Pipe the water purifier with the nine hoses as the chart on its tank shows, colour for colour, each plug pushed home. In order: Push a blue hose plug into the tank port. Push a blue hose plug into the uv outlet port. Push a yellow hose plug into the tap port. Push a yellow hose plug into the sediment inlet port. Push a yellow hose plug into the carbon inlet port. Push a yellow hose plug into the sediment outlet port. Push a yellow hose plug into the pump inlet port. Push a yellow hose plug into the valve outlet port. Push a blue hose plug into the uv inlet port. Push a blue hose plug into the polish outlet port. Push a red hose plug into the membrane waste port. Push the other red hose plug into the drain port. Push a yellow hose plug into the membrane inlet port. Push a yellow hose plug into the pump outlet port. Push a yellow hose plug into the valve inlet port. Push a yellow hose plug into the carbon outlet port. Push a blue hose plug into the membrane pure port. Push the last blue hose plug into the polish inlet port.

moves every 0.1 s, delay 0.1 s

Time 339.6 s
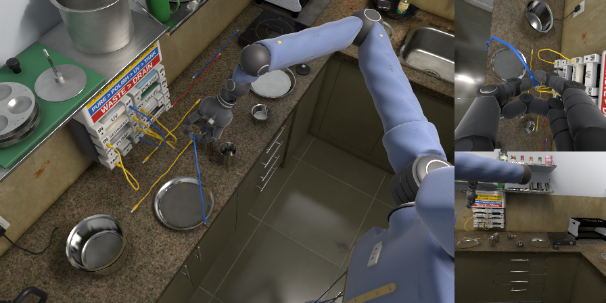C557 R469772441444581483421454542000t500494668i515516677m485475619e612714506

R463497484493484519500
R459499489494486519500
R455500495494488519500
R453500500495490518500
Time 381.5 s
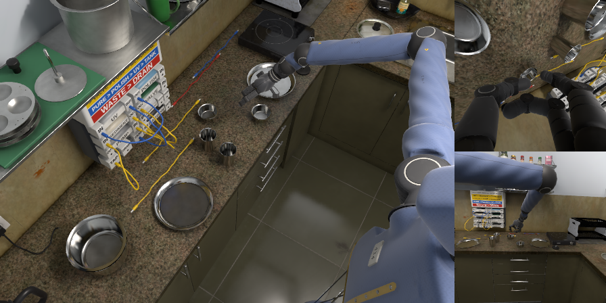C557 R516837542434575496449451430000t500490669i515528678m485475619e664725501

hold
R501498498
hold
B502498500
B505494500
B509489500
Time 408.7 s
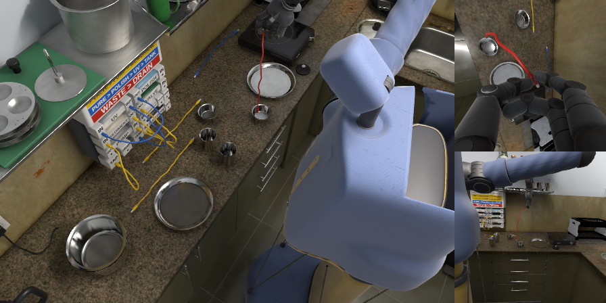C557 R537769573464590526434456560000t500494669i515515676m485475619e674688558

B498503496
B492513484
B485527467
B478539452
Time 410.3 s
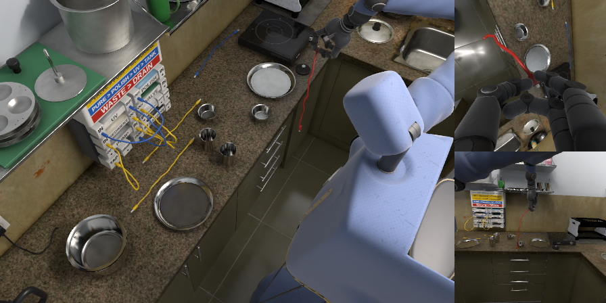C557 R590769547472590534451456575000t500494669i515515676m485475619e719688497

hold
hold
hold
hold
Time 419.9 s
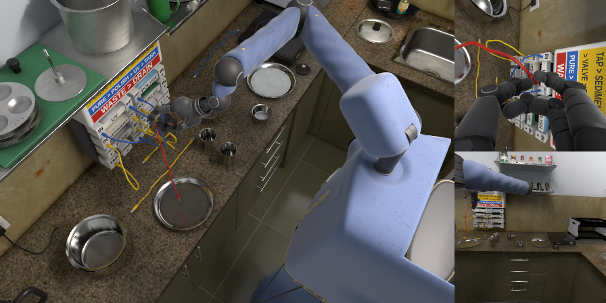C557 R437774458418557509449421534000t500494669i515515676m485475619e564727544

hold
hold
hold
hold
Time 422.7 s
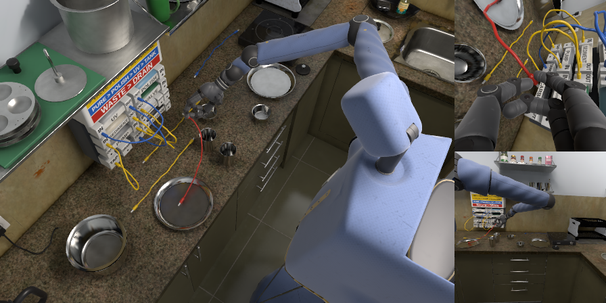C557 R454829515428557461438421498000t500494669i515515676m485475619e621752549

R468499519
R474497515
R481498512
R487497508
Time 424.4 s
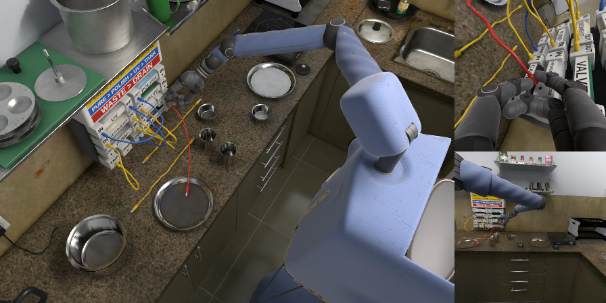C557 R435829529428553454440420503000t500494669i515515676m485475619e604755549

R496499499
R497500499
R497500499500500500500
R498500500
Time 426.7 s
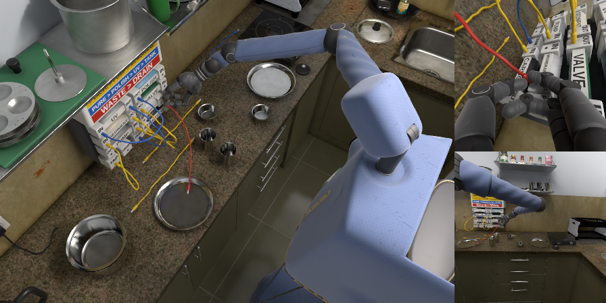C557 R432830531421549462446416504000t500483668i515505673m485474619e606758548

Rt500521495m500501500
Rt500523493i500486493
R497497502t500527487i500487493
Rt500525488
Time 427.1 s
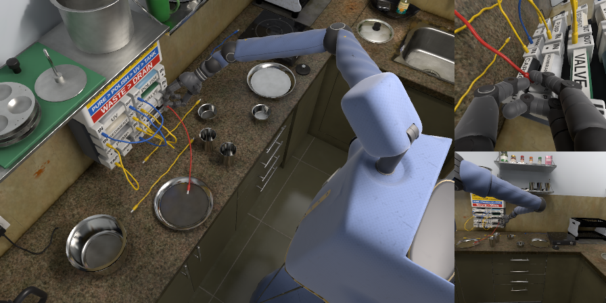C557 R432830531422549461445416504000t500489671i515508675m485475619e605758548

Rt500521489
hold
hold
R495496501t500497498i500486494m500499500
R495495500t500492499
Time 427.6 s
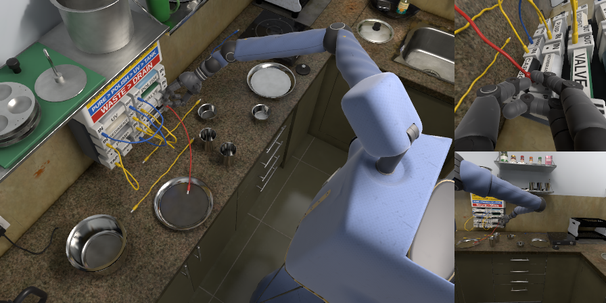C557 R432830531422549461445416504000t500489672i515509675m485475619e605758548

R494495501t500489499
Rt500494498m500502503
R495497502t500503496m500505505
R495497503t500514494m500507508
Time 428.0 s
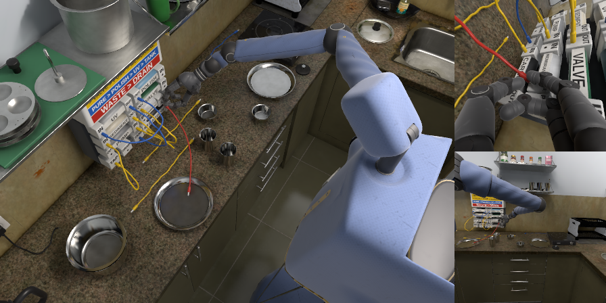C557 R431830531421548462446416504000t500478670i515500672m485472617e605759548

hold
Rt500521494m500504503
Rt500525491m500505504
Rt500527487m500506504
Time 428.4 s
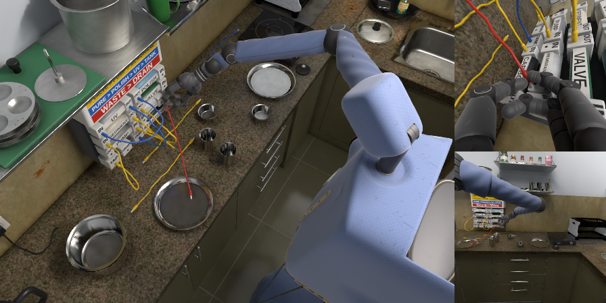C557 R431830531420548463447415504000t500486671i515505673m485474618e606759548

Rt500527487m500506506
Rt500524488m500506506
Rt500520490m500506507
hold
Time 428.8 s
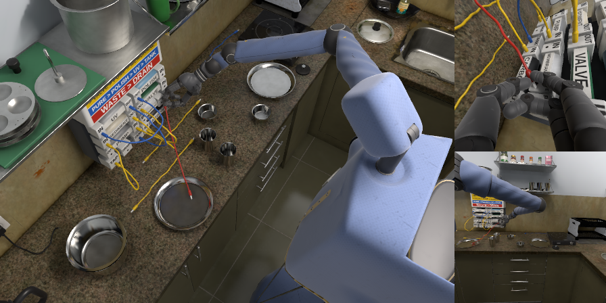C557 R431830531421548463446416505000t500491672i515509675m485476619e605759548

hold
R498493500e495494501
R501493498e498494501
R505493496e502495501
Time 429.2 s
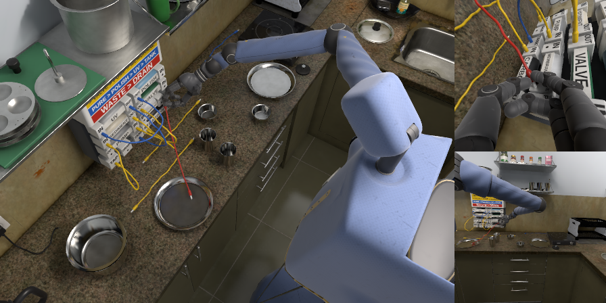C557 R432830531421548463446416505000t500491673i515510675m485477621e606758548

R507494494e503496501
R509496492t500492499m500494494
R510497492t500486500m500494494
Rt500486499i500487494
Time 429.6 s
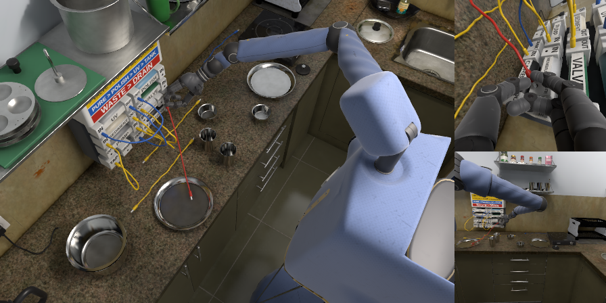C557 R435829528422549462446416504000t500483673i515504673m485476620e609757548

Rt500489498i500492496m500499499
R500499498499499500500t500500497
Rt500513494
hold
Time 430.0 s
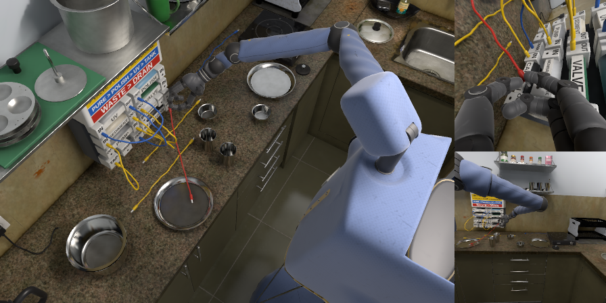C557 R436829528422549461445416505000t500479669i515497670m485475619e609757548

hold
hold
hold
hold
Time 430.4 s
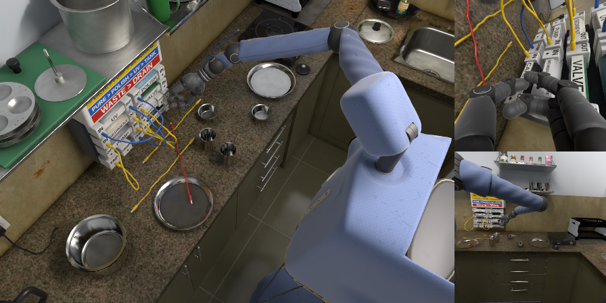C557 R436829528422549461445416505000t500486667i515498670m485475619e609757548

hold
hold
hold
hold
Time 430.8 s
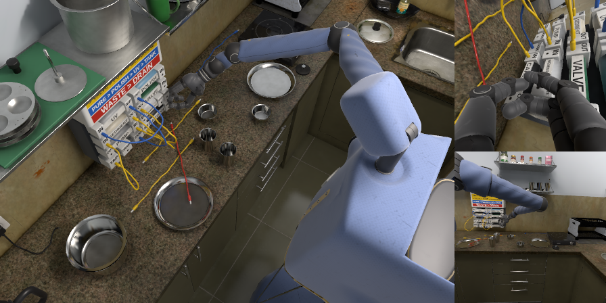C557 R436829528422549461445416505000t500486667i515498670m485475619e609757548

hold
hold
hold
Rt500503500i500506504
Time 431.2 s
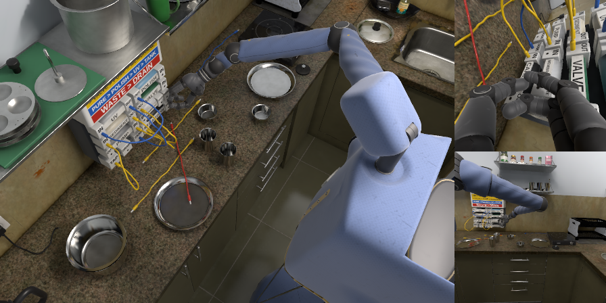C557 R436829528422549461445416505000t500486667i515498670m485475619e609757548

Rt500505502i500519507
Rt500504502
Ri500517503
Ri500516502
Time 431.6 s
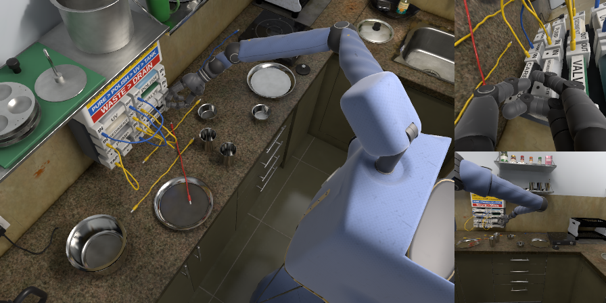C557 R436829528422549461445416505000t500490669i515516677m485475619e609757548

Ri500513501
Ri500508501
hold
hold
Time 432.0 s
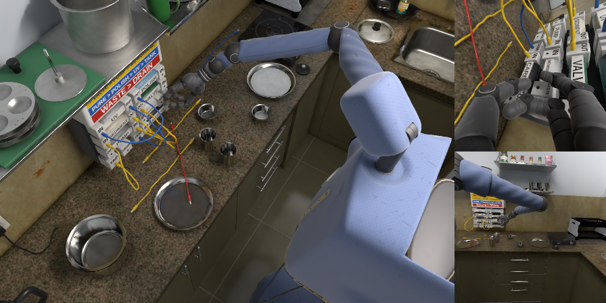C557 R436829528422549461445416505000t500490669i515528678m485475619e609757548

R505498495501500500500
R510498491
R517499484504498500500
R522500476507496500500
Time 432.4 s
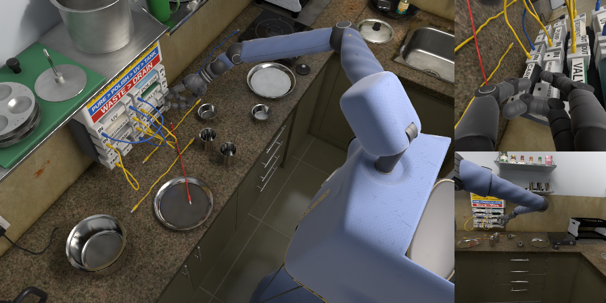C557 R439829525422550461445416502000t500490669i515528678m485475619e613756549

R526502469511492499500e514490502
R527504462516488498500e508486503
R524505459519485498500e500486503
R522506459520483498500e494486503
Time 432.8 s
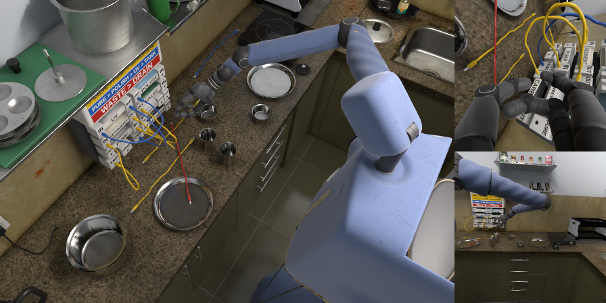C557 R450831511429559462446419476000t500490669i515528678m485475619e617751550

R518506461519482498500e487489502
R516505461519480497500
R514506462519479497500
R512506464518479497500
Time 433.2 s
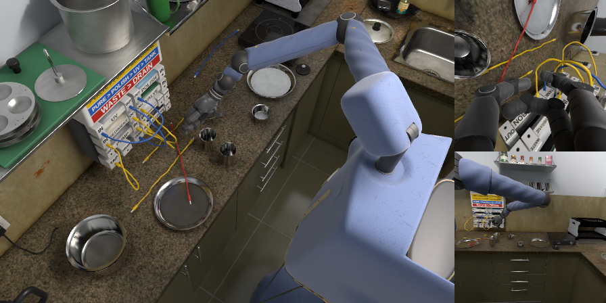C557 R457835495441572463455433441000t500490669i515528678m485475619e611747551

R510506465517478497500
R509505465516477496500
R507505466515477496500e460488498
R506506467514476496500e459488497
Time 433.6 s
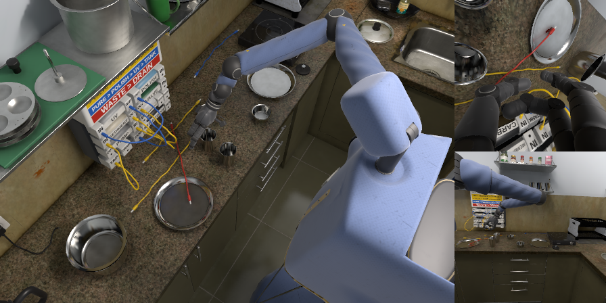C557 R461838481456582464476451416000t500490669i515528678m485475619e598743550

R505507468513475496500e456488495
R503507469512475496500e454488493
R500505470511475496500
R499506471510474496500
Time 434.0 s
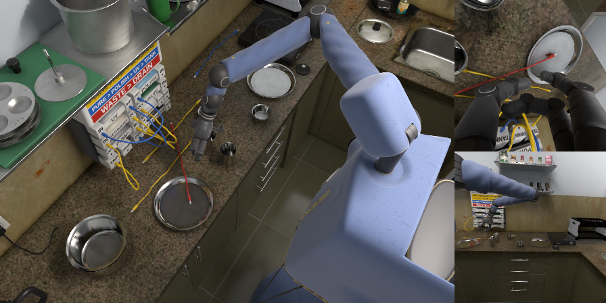C557 R463842469472590466507467406000t500490669i515528678m485475619e579738548

R498507472509473496500
R496506473508474496500
R494506474506474495500
R493507475505473495500e446488477
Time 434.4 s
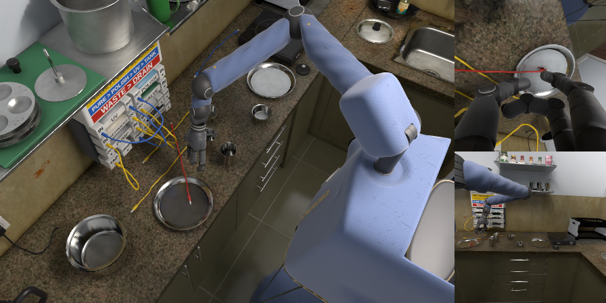C557 R462846458490595469541476412000t500490669i515528678m485475619e558735541

R491507476504473495500
R490507477503473495500
R490508478502473495500
R489510478500473494500
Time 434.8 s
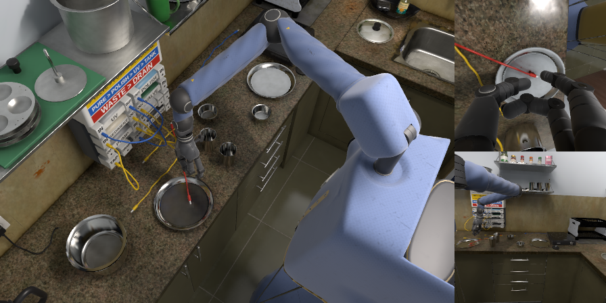C557 R458849449508596473570475433000t500490669i515528678m485475619e536730529

R490513478499473494500
R490515479498474494500
R491518481498477495500
R492520484497481496500e463503465
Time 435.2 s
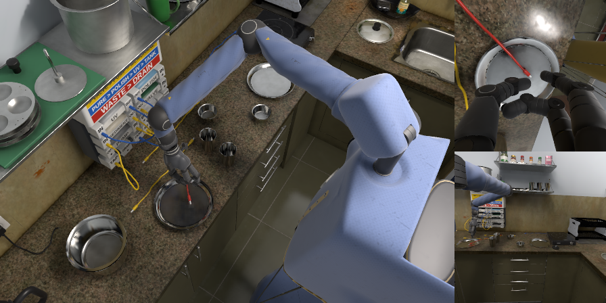C557 R455856440526594476587467464000t500490669i515528678m485475619e517731514

R495521488498485497500e473507471
R497520492499490498500e481510478
R500517496499495499500
R500511498
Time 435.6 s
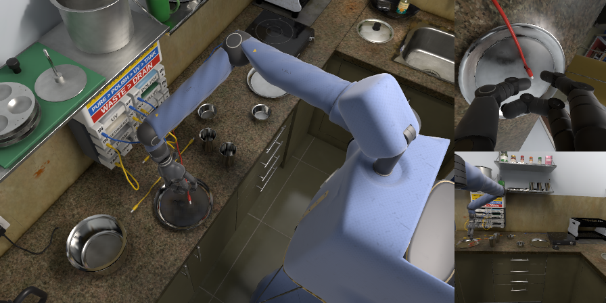C557 R453865437533592478591463480000t500490669i515528678m485475619e508734505

hold
hold
R500499498
hold
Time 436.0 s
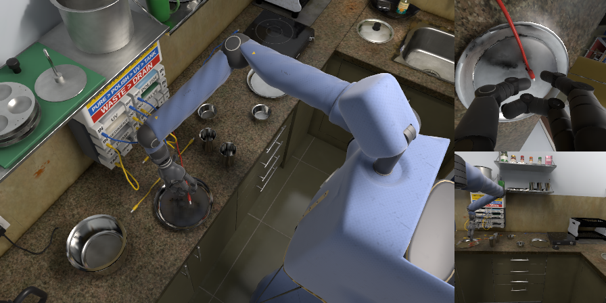C557 R453866437533592478591463480000t500490669i515528678m485475619e508735504

hold
hold
R501499500
hold
hold
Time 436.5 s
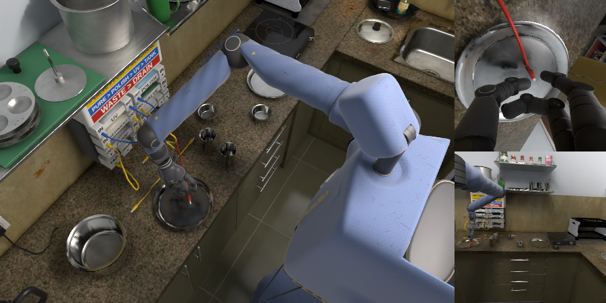C557 R453867437533592478591463480000t500490669i515528678m485475619e508735505

hold
R501502497502499500500
R502505496504499500500
R503509495506499500500
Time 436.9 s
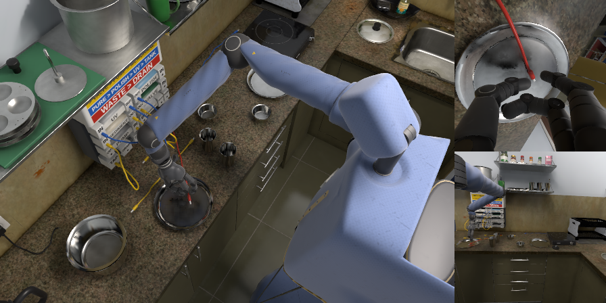C557 R453867437533592480591463480000t500490669i515528678m485475619e507735503

R504512495506499501500
R503513495505499501500
R502511498
R501507499
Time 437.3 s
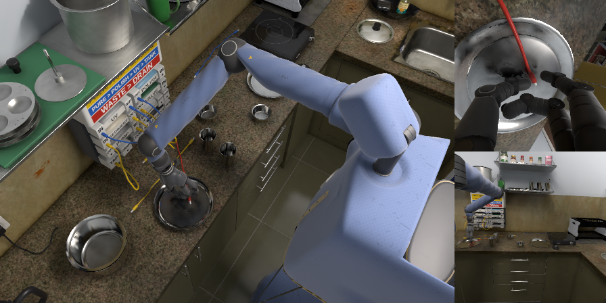C557 R454873436532594487591465478000t500490669i515528678m485475619e504738500

R501504499
hold
Rt500502497
Rt500500496
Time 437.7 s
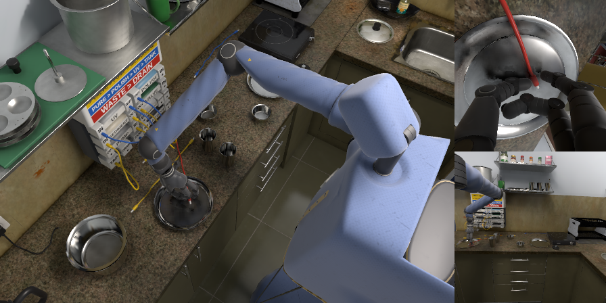C557 R454874436532594487591466478000t500491669i515528678m485475619e504738500

hold
Rt500499500i500496500
Rt500499503i500484498
Ri500483497
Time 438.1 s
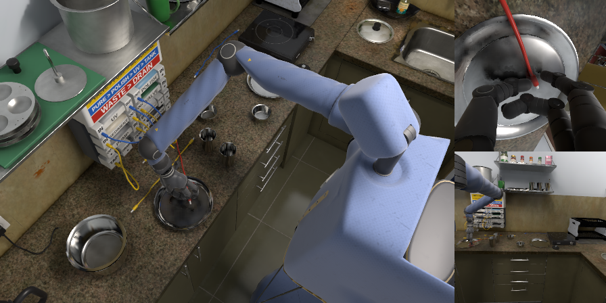C557 R454875436532594487591466478000t500491666i515526678m485475619e504738500

Rt500500503i500483497
Rt500500501i500484496
Rt500503497i500483495
Rt500504495i500483494
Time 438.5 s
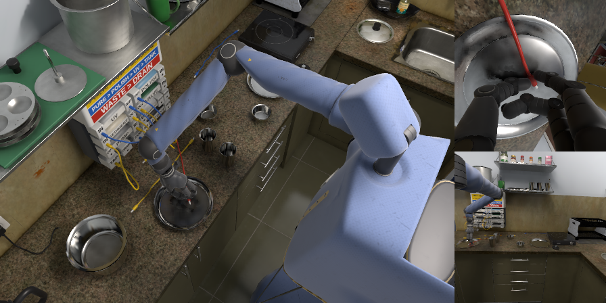C557 R455874436532594487591465478000t500489669i515514677m485475619e504738500

R500501499
Rt500506495
Rt500508494
Rt500510493
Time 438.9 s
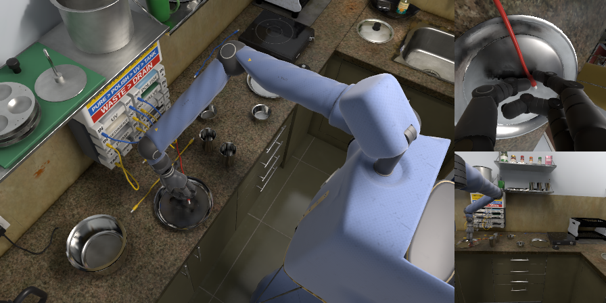C557 R455874436533594487591465478000t500490666i515513677m485475619e504738500

Rt500512492
Rt500514492
Rt500515491
Rt500516491
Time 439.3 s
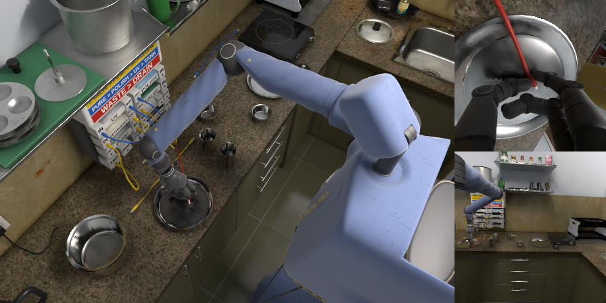C557 R454874436533594487591465478000t500491665i515514677m485475619e504738499

Rt500517491
R502497499500501500500
R502492499501501500500
R501483498502503502500
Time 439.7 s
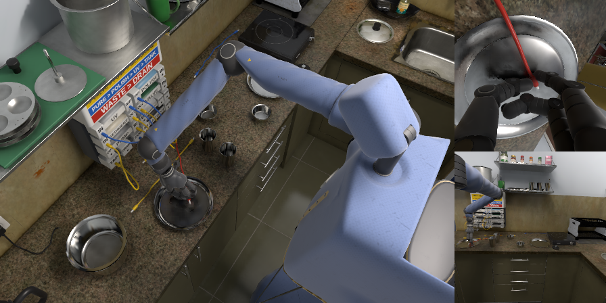C557 R455874436533594487591465478000t500494666i515516678m485475619e504738500

R501474498502506503500
R503468497503509503500
R503466497504511503500e510478512
R502462497504513504500e507463511
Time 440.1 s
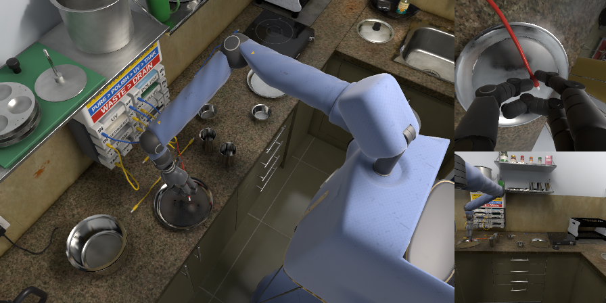C557 R455863436527595488590470467000t500495666i515517679m485475619e509730506

R502457497504515505500e512462514
R504451496504518506500e519469519
R505448496504520506500e522474521
R505447496504521507500
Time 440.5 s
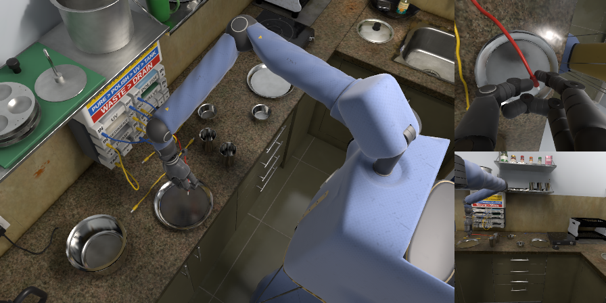C557 R456845435517598489581480445000t500495666i515517679m485475619e516715513

R504448496504523507500
R504449496503524507500e520471513
R504451496502524508500e520457509
R503453496501524509500e522461510
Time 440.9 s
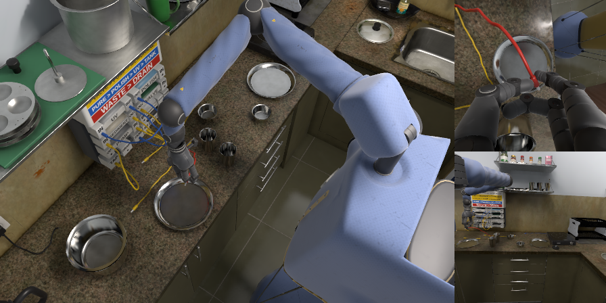C557 R457823434502600491560491420000t500495666i515517679m485475619e525701519

R503455497500525508500e523476513
R502458498498525508500e523485513
R500460499498525509500e522485512
R498463499497525509500e520488511
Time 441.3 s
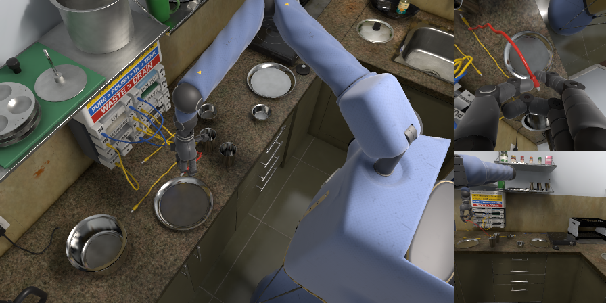C557 R458805433486599492529496404000t500495666i515517679m485475619e534691523

R497467499496526510500e519490510
R496469500494526510500
R495472501493525510500
R494475503493525510500
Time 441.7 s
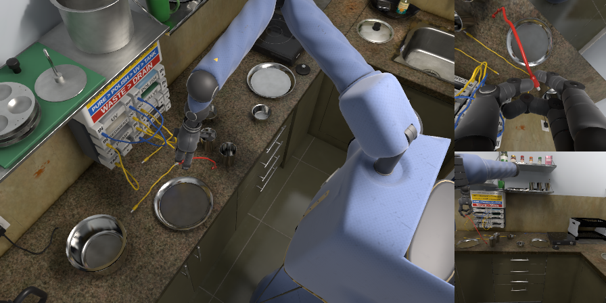C557 R456791434469595494492491401000t500495666i515517679m485475619e541687527

R492478504492525511500
R491481503490524511500e518501511
R490483504489524511500e516504510
R490484505489523511500
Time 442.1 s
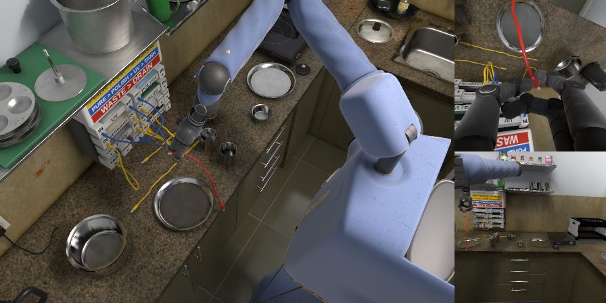C557 R452782436453588496461475412000t500495666i515517679m485475619e547687530

R489487505488523511500
R488488506486522511500e514524514
R487490506485521512500e515529515
R487493507485520512500
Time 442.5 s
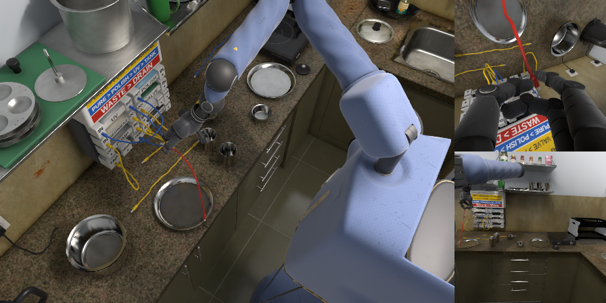C557 R447777439439579498440452436000t500495666i515517679m485475619e551694534

R487494508484520512500
R486494507483519512500
R485495507482518512500
R484497508481518513500e518532513
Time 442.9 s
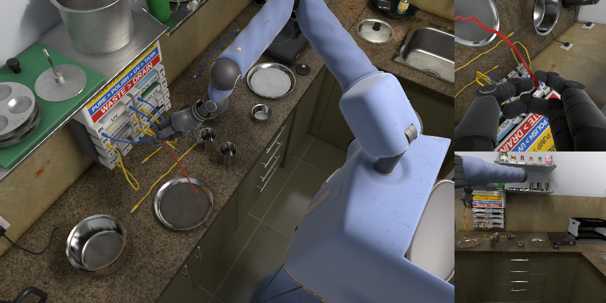C557 R440774443426567499436430468000t500495666i515517679m485475619e556704539

R484498508481517513500
R485499508481515512500
R485500507482513512500
R487500506485510510500
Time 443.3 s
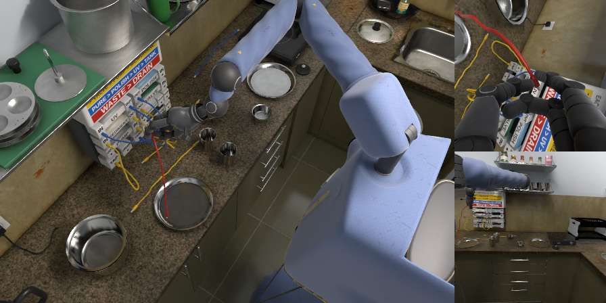C557 R433774448416554501446416504000t500495666i515517679m485475619e561717542

R490500504487508508500
R492499502489506507500
R493499502491505507500e517525506
R495500502493504506500
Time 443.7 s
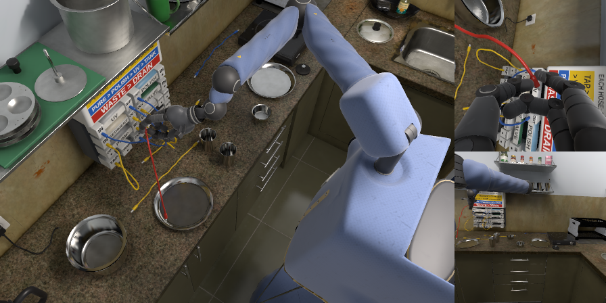C557 R429774451411545503457414525000t500495666i515517679m485475619e566728544

R497500501495502504500
R498499499497501502500
hold
hold
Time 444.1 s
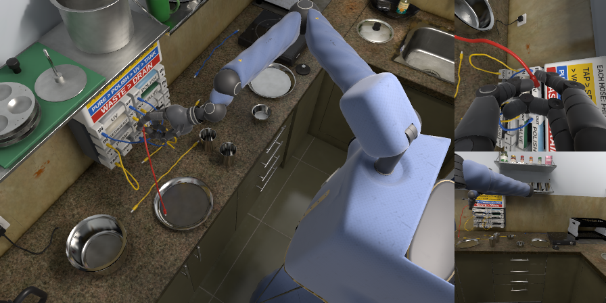C557 R427774452409541503462413532000t500495666i515517679m485475619e568731545

hold
hold
hold
R500499497
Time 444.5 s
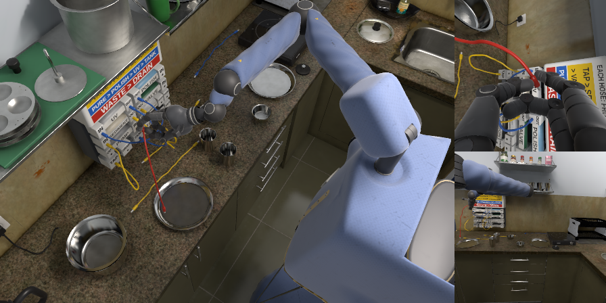C557 R427774452409541503462413532000t500495666i515517679m485475619e568731545

hold
hold
R501498498
hold
